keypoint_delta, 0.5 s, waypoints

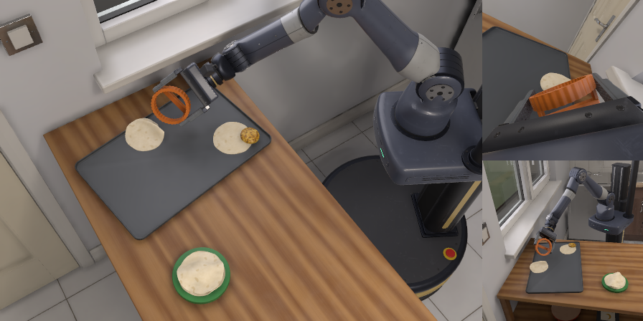R -194 1098 892, -81 36 -46, -57 -63 52, 104. Camera 1191, 0 84 55, 100 0 0

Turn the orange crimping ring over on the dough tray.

R507484473483551606539498404
